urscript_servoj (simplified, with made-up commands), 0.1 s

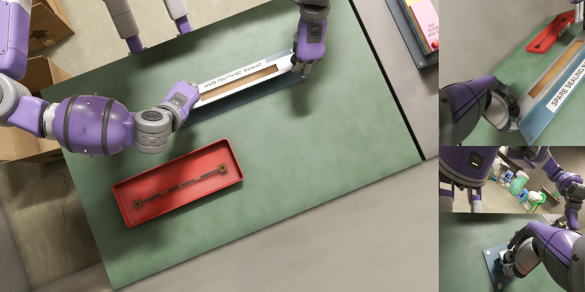R joints 120 31 -96 93 126 -71 -74, 441 -13 69, 0 0 -100, -61 79 0, 33, tips 15 22 125, 23 71 125, 7 71 125, -10 40 66. L joints 137 90 -114 128 70 -52 28, 442 307 67, -1 0 -100, -96 29 1, 33, tips 14 -23 124, 24 -71 125, 6 -72 126, -10 -40 66. Torso joints 382. Base. Camera 649 -2 933, -8 4 -100, 38 92 1
right: servoj([2.0997, 0.5354, -1.6717, 1.6212, 2.1922, -1.2387, -1.2829])
right: rq_move(166)
right: set_thumb([0.015, 0.022, 0.125])
right: set_index([0.023, 0.071, 0.125])
right: set_middle([0.007, 0.071, 0.125])
right: set_ring([-0.010, 0.040, 0.066])
left: servoj([2.3988, 1.5693, -1.9859, 2.2305, 1.2225, -0.8997, 0.4839])
left: rq_move(167)
left: set_thumb([0.014, -0.023, 0.124])
left: set_index([0.024, -0.071, 0.125])
left: set_middle([0.006, -0.072, 0.126])
left: set_ring([-0.010, -0.040, 0.066])
set_torso([0.382])
set_base([0.000, 0.000, 0.0000])

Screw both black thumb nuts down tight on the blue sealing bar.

right: servoj([2.0851, 0.3902, -1.6550, 1.4515, 2.2149, -1.5143, -1.6453])
right: set_middle([0.007, 0.070, 0.125])
left: servoj([2.3684, 1.4908, -1.9721, 2.3365, 0.9211, -1.1486, 1.1490])
left: rq_move(168)
left: set_thumb([0.015, -0.023, 0.124])
left: set_index([0.024, -0.070, 0.125])
left: set_middle([0.006, -0.071, 0.126])
left: set_ring([-0.010, -0.040, 0.065])
